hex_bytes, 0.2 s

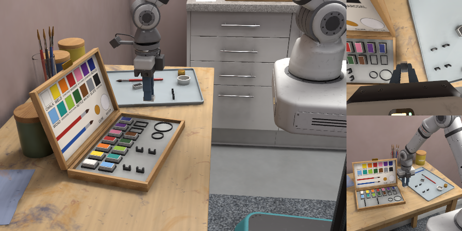R -73 489 1074, 0 100 1, 17 -1 99, 18. Base. Camera 562, 0 46 89, 100 1 0

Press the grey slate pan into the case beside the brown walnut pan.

8435A68177FF7F98E5FFF800800800
